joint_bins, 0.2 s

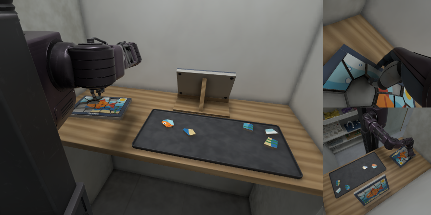R joints 82 11 -108 88 44 -78 107, 548 20 857, 1 -1 -100, 96 -29 2, 13, tips 12 22 104, 12 57 105, 5 37 53, -9 35 47, -18 35 43. Torso joints 667. Base. Camera -356 -315 1307, 87 -1 -50, -2 -100 0

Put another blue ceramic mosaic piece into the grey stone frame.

129 127 125 128 129 130 130 0 128 121 130 127 135 130 128 128 128 128 128 128 128 128 128 128 128 128 128
